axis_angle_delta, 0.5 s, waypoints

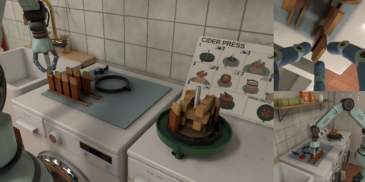R 428 356 122, 6 0 -100, -100 -1 -6, 29, tips 0 -23 147, 19 11 146, -19 11 146. Base. Camera -161 -502 523, 74 49 -46, 55 -83 1

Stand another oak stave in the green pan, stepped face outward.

position: 0.0 0.0 -0.9; rotation: 0.70 -0.72 0.02 0.5; gripper: 2.3; thumb: 0.0 0.5 0.1; index: -0.2 -0.2 0.1; middle: 0.2 -0.2 0.1
